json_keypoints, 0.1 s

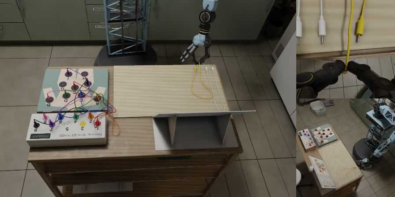R 590 364 792, 45 -16 -88, -25 -97 4, 1, tips 0 -13 176, 30 102 174, 0 11 179, -30 103 173. Base. Camera 1691 -246 1970, -58 16 -80, 19 98 6
{"arm": {"points": [536.9, 382.4, 898.0, 593.0, 373.8, 791.8, 587.8, 353.6, 792.7], "thumb": [0.0, -13.0, 176.1], "index": [30.3, 102.4, 173.7], "middle": [0.0, 11.2, 178.7], "ring": [-30.3, 103.3, 172.6]}, "base": [0.0, 0.0, 0.000]}

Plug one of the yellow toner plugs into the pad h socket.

{"arm": {"points": [534.1, 379.7, 933.8, 590.0, 370.5, 827.5, 584.9, 350.9, 828.4], "thumb": [0.0, -3.6, 172.2], "index": [30.3, 107.5, 170.1], "middle": [0.0, -1.9, 173.5], "ring": [-30.3, 100.0, 174.3]}}
